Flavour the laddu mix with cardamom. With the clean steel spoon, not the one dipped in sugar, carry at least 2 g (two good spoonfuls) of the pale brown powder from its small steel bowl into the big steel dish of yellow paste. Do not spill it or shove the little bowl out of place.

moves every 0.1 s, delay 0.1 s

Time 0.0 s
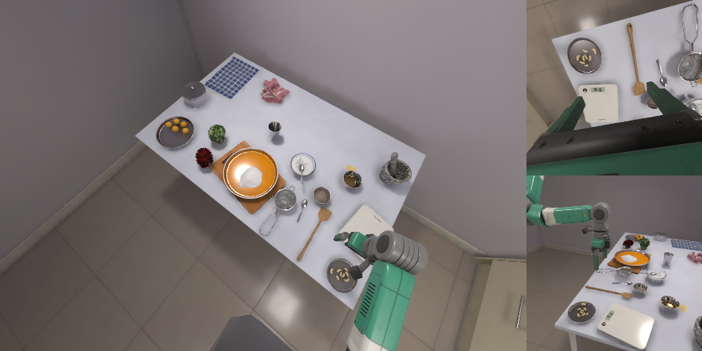C569 R578668247500600500419500559110e534615173

hold
B500500496
B500500487
B500500474
B500500461
B500500449
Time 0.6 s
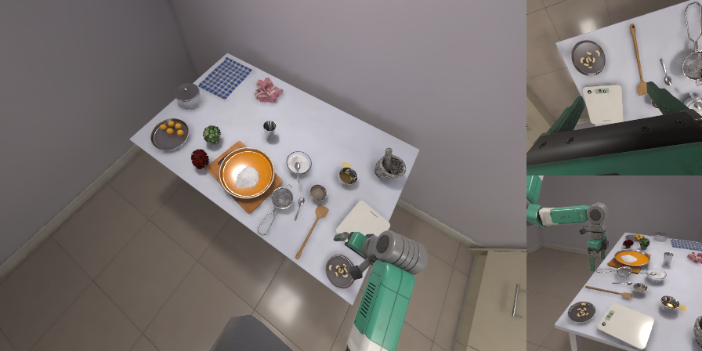C569 R578668247500600500419500559110e534615173

B500500438
B500500430
B500500425
B500500421
B500500419
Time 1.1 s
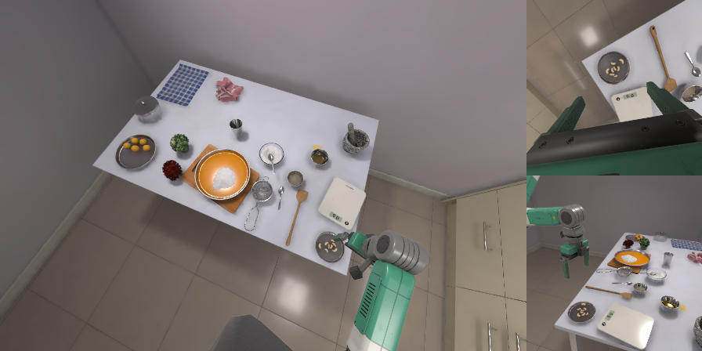C569 R578668247500600500419500559110e534615174

B500500421
B500500424
B500500430
B500500439
B500500448
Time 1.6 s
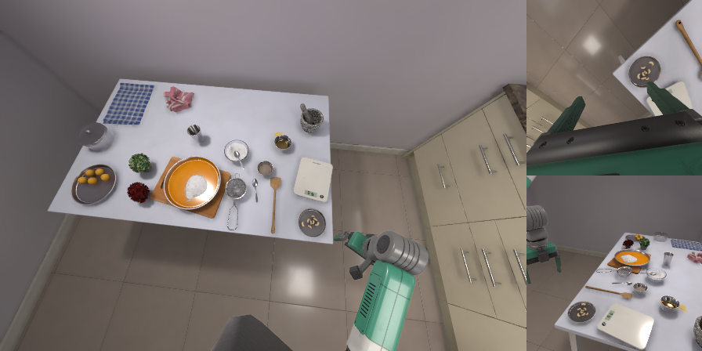C569 R578668247500600500419500559110e534615174

B500500461
B500500473
B500500486
hold
hold
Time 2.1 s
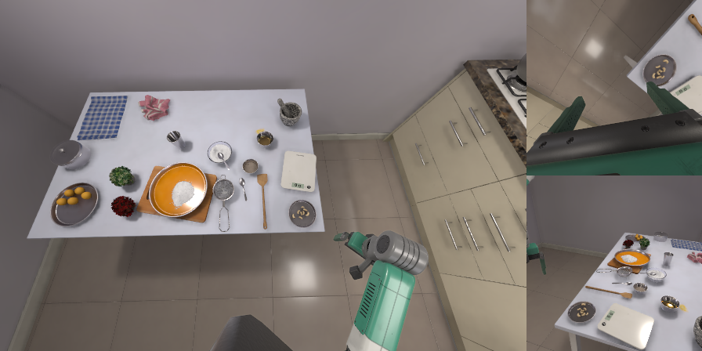C569 R578668247500600500419500559110e533615173

hold
hold
R495500503500503500460
R489500506499506501460
R479500513499511501460
R470500519498517502460
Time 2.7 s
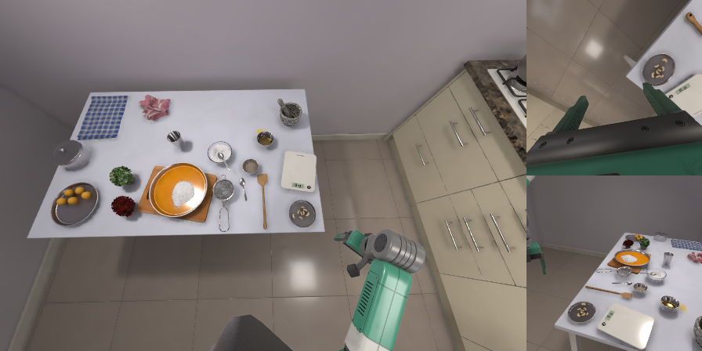C569 R576668248500600500422500562087e533616173

R457501527497525503462e488517521
R447502533497530505500e494511522
R440503537496535506500e494511525
R435504540496538508500e485518531
R433506543498540510500e473525535
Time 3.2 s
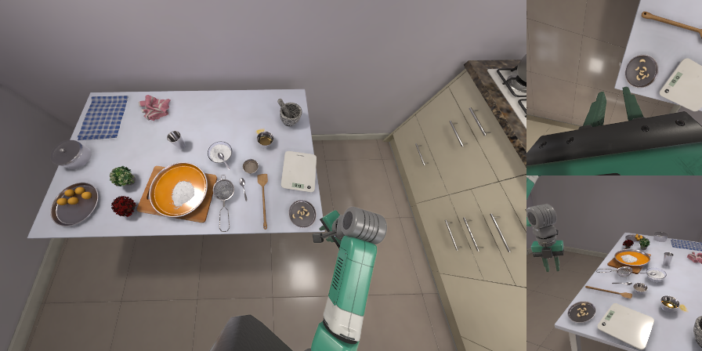C569 R554669261493600496456500590030e529622183

R434507542499541512500e464527533
R435507542500541513500e458527528
R436508542502540513500e453525522
R438509540504539512500e446524515
R443510537506538512500e438523510
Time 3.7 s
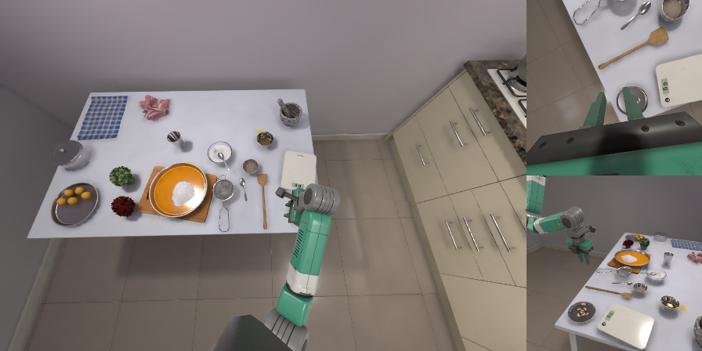C569 R521672283473596507524500597030e511635198

R451511531507533511500
R459510528508529510500
R461510528509527509500e397506523
R458514530512529509500e385493525
R456520527513530509500e391481516
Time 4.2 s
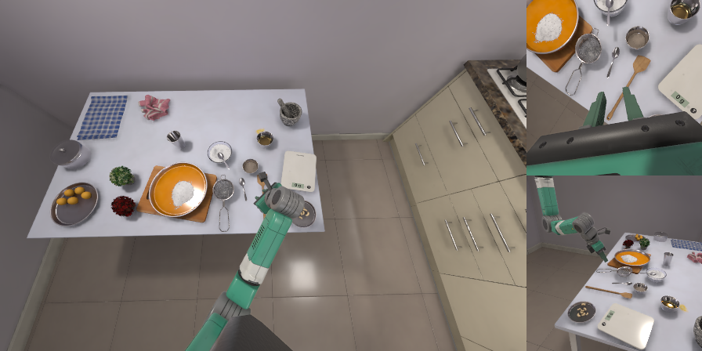C569 R497677299467587536573500568030e472643205

R460521522513528507500e409475507
R468517518511523505500
R479512512508516502500
R487508508505511501500
R495503504503505500500
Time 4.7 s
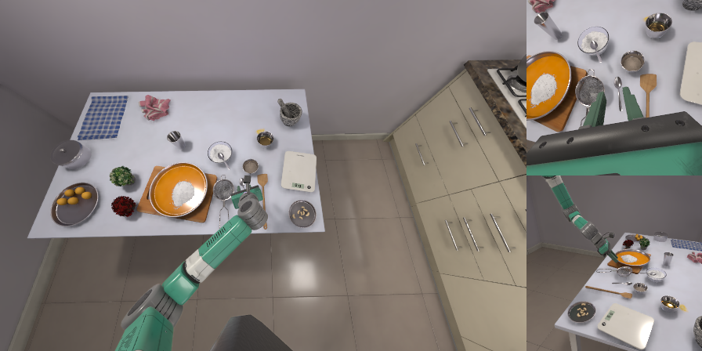C569 R478685310478574564595501532030e432634209

hold
hold
R500501500
R500504500e500504500
R500510500e500510500
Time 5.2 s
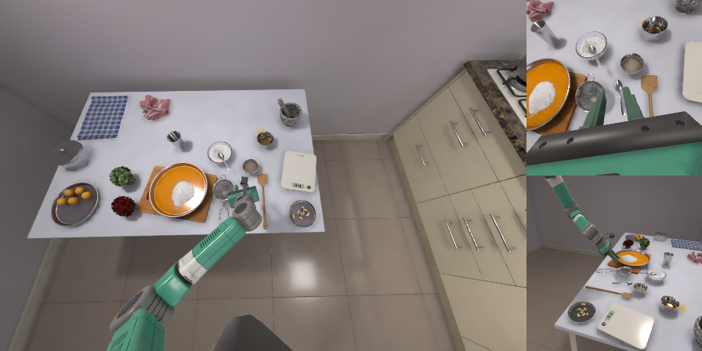C569 R477686311481572567596500528030e429632209

R500517500e500517500
R500523500e500521500
R500528500e501523500
R501525500e500522500
R500522500e500522500
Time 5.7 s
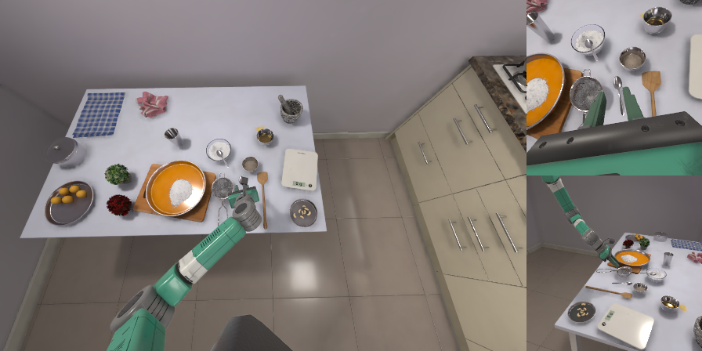C569 R477687311481572567596500528030e430632209

R500522500e500522500
R500522500e500522499
R500522500e500522500
R500521500e499522500
R500523500e499522500
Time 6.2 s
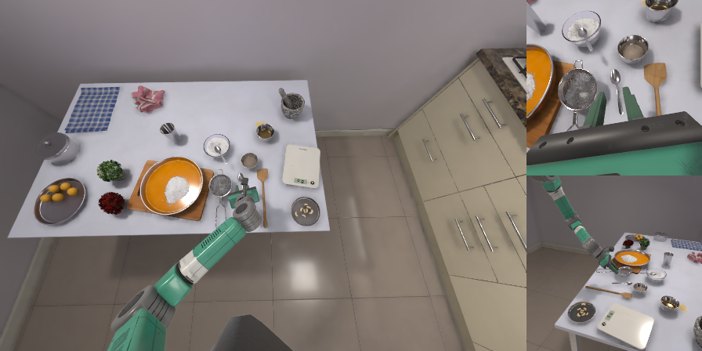C569 R477688311481572567596500528030e430632209

R500521500e500522500
R500521500e500522499
R500521500e500522499
R500521500e500522500
R500517500e498521500
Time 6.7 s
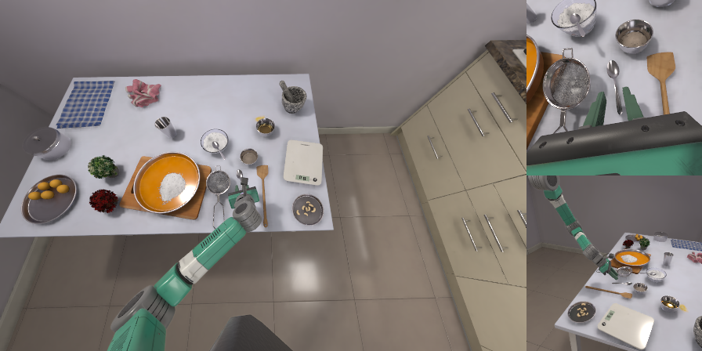C569 R477688311481572567596500528030e430632209

R500511500e498516500
hold
hold
R500500500
hold
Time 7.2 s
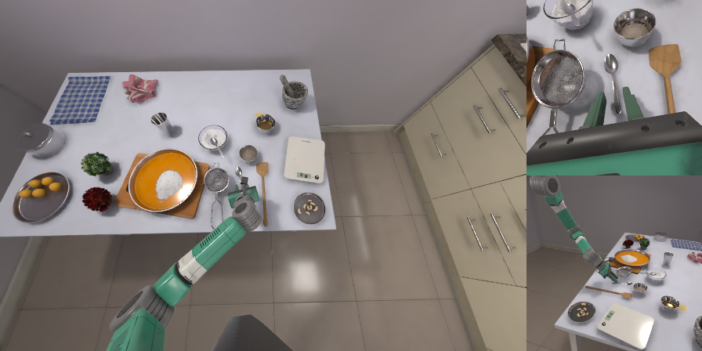C569 R477686311481572567596500528030e429632209

hold
R500501500
R500503501500501500500
R500505501
R499506502
R499507502500501500500
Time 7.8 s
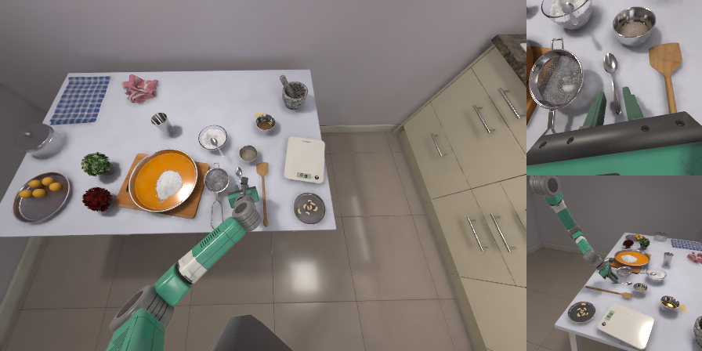C569 R477687311481572567596500527030e429632209

R500506502
R499506501500501500500
R500506501
R500507500
R500506500
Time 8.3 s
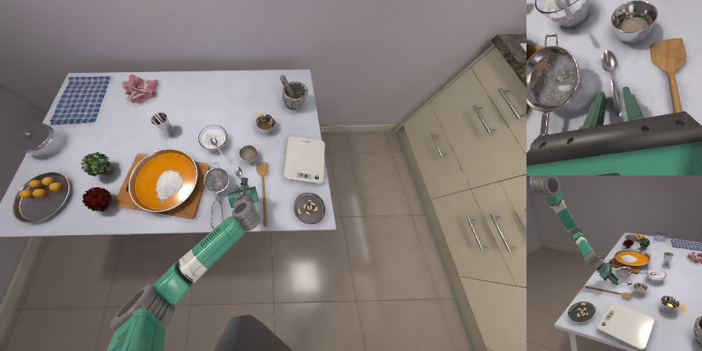C569 R477690312482572567597500526030e430632210

R500506499
R500500500
hold
hold
hold
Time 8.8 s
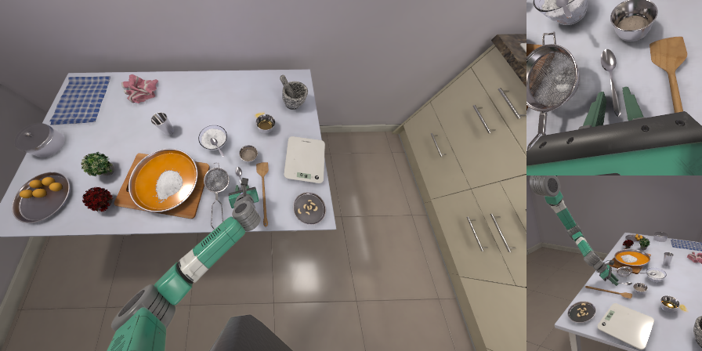C569 R477691312482572567597500526030e430632210

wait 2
R499500500500500500492
hold
R499500500500500500492
hold
R500500500500500500494
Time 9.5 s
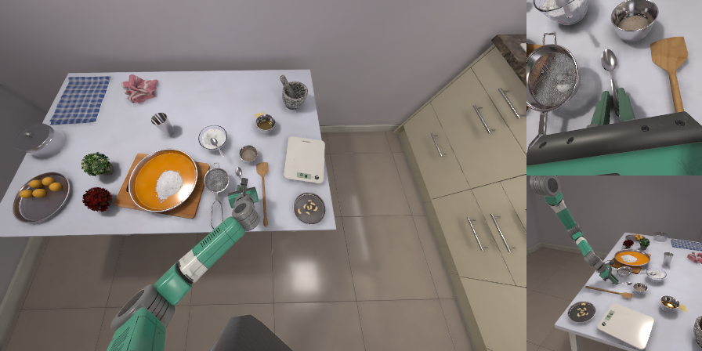C569 R477691312482572567597500526015e430632210

hold
R500500500500500500497
hold
R500500500500500500497
R500500500500500500497
R500500500500500500497
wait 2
R500495500499500499500
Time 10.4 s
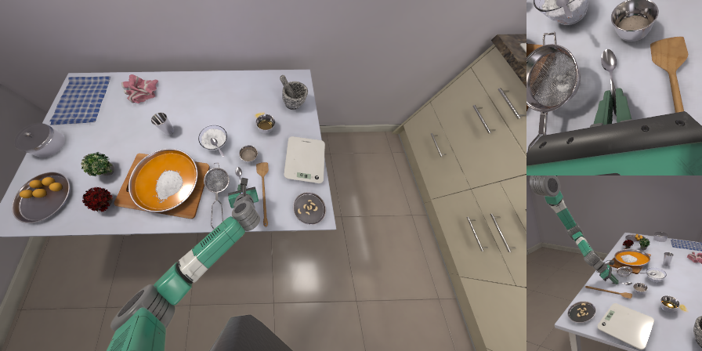C569 R477691312482572567597500526008e430632210

R500488500497500499500
R500477500494500498500
R501470501490500496500
R501464505485501494500
R502463509479502493500
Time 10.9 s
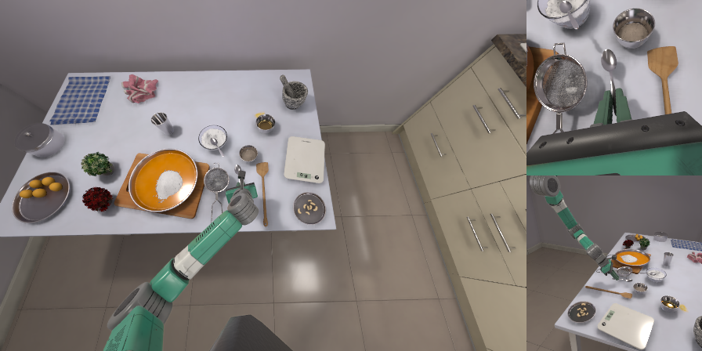C569 R477681312485579559597499526008e428631211

R505461516473505493500
R508462522468507492500
R511465528467509492500
R511472530469509494500
R512483529472509496500
